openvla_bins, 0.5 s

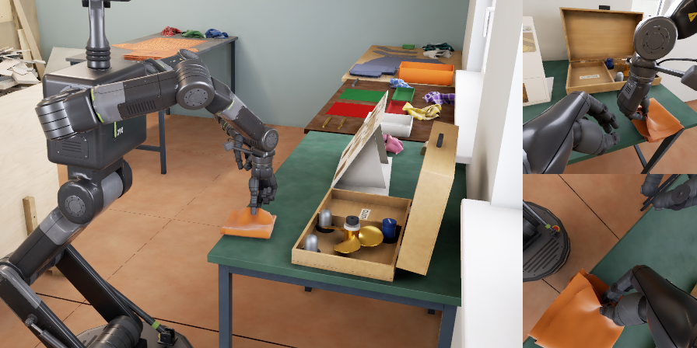R -20 109 1725, -12 96 -24, 14 25 96, 0, tips 17 39 125, 26 50 126, 9 51 126, -10 43 56, -22 42 51. L -54 -27 1830, -13 94 -32, -96 -4 28, 3, tips 15 -38 125, 23 -56 126, 6 -56 125, -10 -40 66, -22 -39 60. Base. Camera 1556, 2 -93 -36

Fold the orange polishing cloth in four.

129 128 129 128 128 129 0 127 106 135 131 143 132 129 143 132 128 127 134 128 126 134 128 128 128 128 128 128 8 128 128 128 128 128 128 128 128 128 128 128 128 128 128 128 128 128 128
